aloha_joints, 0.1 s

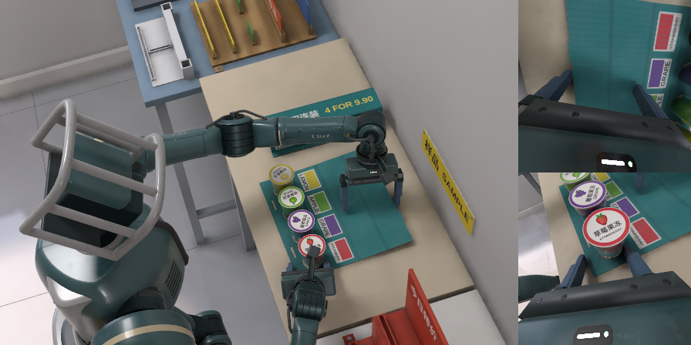R joints 37 36 -58 115 -118 51 -17, 412 15 17, 22 75 -62, 97 -25 3, 67. L joints 70 12 -55 44 -110 95 -76, 602 124 22, -10 -26 -96, -98 19 5, 110. Torso joints 374. Base. Camera 195 -874 1594, 10 60 -80, 95 -29 -10
[1.223, 0.217, -0.952, 0.761, -1.913, 1.654, -1.328, 1.00, 0.646, 0.629, -1.008, 2.004, -2.054, 0.889, -0.294, 0.61, 0.374, 0.000, 0.000, 0.000]

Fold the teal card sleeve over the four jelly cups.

[1.195, 0.240, -0.875, 0.736, -1.817, 1.649, -1.367, 1.00, 0.646, 0.625, -1.014, 1.987, -2.056, 0.899, -0.287, 0.61, 0.373, 0.000, 0.000, 0.000]
